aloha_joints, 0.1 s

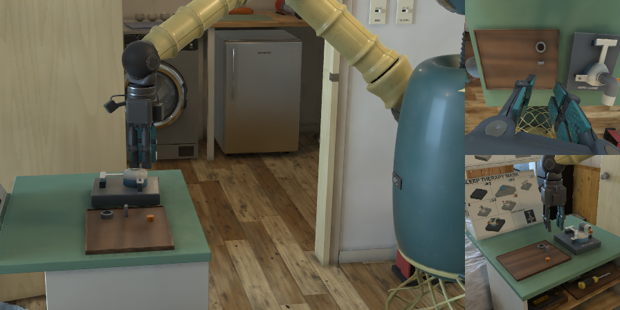R joints 136 13 37 88 -38 -65 54, 802 -46 151, 0 -1 -100, -23 -97 1, 36. Torso joints 483. Camera 792 1699 683, -11 -95 -29, -99 11 1
[2.377, 0.226, 0.653, 1.534, -0.659, -1.133, 0.940, 0.32, 0.483]

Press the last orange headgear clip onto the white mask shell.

[2.336, 0.209, 0.695, 1.529, -0.697, -1.124, 0.828, 0.32, 0.483]
